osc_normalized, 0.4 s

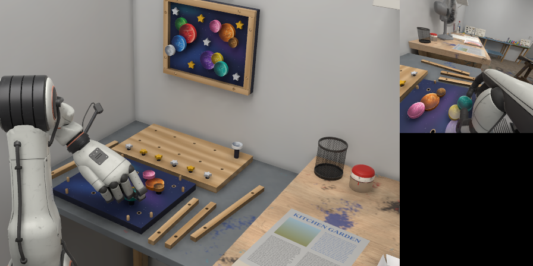R 484 124 52, 37 -13 -92, -18 -98 6, 21, tips 24 38 155, 24 97 157, 9 64 89, -14 61 80, -31 60 72. Base. Camera -470 -688 886, 75 47 -46, 55 -84 3

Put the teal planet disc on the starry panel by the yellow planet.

[0.000, 0.000, 0.000, 0.000, 0.000, 0.000, 0.60, -0.004, -0.036, 0.003, -0.006, 0.036, 0.003, 0.000, 0.000, 0.000, 0.000, 0.000, 0.000, 0.000, 0.000, 0.000, 0.000, 0.000, 0.000]
